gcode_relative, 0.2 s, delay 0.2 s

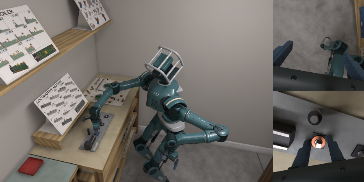R 569 -17 24, 1 -1 -100, -7 -100 1, 37. L 189 420 33, 0 0 -100, 42 -91 0, 110. Base. Camera 695 1104 1107, -31 -78 -54, -93 36 2

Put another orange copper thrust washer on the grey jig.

T1 G91 G1 X-1.2 Y-1.9 Z13.0 A0.0 B0.0 C0.0 S43.9
